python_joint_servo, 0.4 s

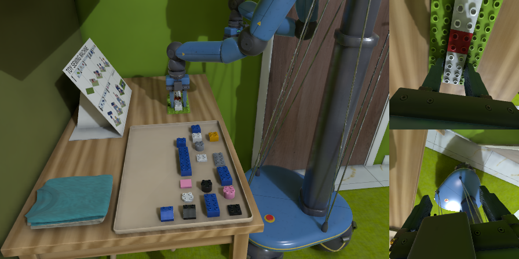R joints 12 -15 127 0 -112 27, 326 -266 158, 0 1 -100, -63 -78 0, 94. L joints -20 20 63 0 -82 128, 519 60 25, 0 1 -100, -95 -31 0, 41. Torso joints 747. Base. Camera 194 1153 574, 20 -84 -51, -98 -22 -2
right.servo_j([0.207, -0.255, 2.212, 0.005, -1.961, 0.475])
right.gripper.move(0.094)
left.servo_j([-0.343, 0.342, 1.096, -0.006, -1.437, 2.229])
left.gripper.move(0.041)
torso.move(0.747)
base.move(0.000, 0.000, 0.000)

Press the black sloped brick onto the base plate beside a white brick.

right.servo_j([0.207, -0.257, 2.213, 0.005, -1.959, 0.474])
left.servo_j([-0.339, 0.322, 1.170, -0.007, -1.492, 2.216])
